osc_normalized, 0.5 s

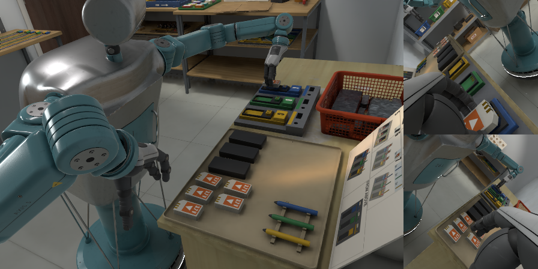R 449 -311 951, 0 -1 -100, -11 99 0, 96, tips 15 -12 123, 21 106 124, 4 106 125. L 453 538 810, 0 1 -100, 3 100 1, 33, tips 15 -22 124, 21 -69 125, 4 -69 126. Base. Camera 734 -608 1317, -40 74 -54, 90 42 -9

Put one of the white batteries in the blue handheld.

[0.000, 0.000, 0.000, 0.000, 0.000, 0.000, -1.00, 0.000, 0.000, 0.000, 0.000, 0.000, 0.000, 0.000, 0.000, 0.000, -0.005, -0.002, -0.045, -0.013, -0.008, -0.014, 0.63, 0.000, 0.000, 0.000, 0.000, 0.000, 0.000, 0.000, 0.000, 0.000, 0.000, 0.000, 0.000]
